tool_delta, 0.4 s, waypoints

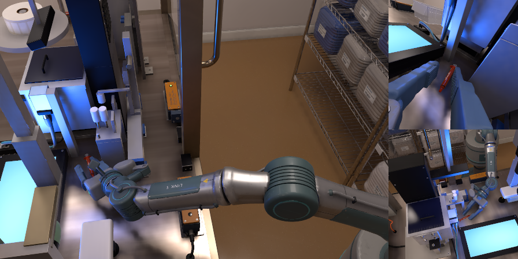R -298 819 623, -58 36 73, 78 -1 63, 32. Camera 848, 0 73 68, 100 0 0

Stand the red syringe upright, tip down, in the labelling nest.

R495500502
